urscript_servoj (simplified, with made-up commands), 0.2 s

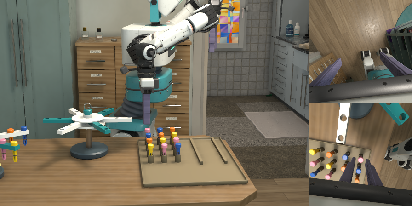R joints 119 2 91 140 72 67 25, 127 -474 108, -1 0 -100, -29 96 0, 33. L joints 139 48 -101 117 130 -98 69, 320 190 292, 0 0 -100, 0 -100 0, 128. Torso joints 356. Base. Camera 495 -2139 620, -19 95 -25, 98 20 0
right: servoj([2.0738, 0.0335, 1.5961, 2.4415, 1.2592, 1.1607, 0.4393])
right: rq_move(190)
left: servoj([2.4236, 0.8425, -1.7700, 2.0447, 2.2722, -1.7162, 1.1977])
left: rq_move(0)
set_torso([0.356])
set_base([0.000, 0.000, 0.0000])

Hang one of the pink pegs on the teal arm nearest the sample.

right: servoj([2.0571, 0.0402, 1.6367, 2.4519, 1.3060, 1.1431, 0.4423])
left: servoj([2.4233, 0.8416, -1.7701, 2.0442, 2.2721, -1.7162, 1.1977])
set_base([0.000, 0.000, -0.0002])
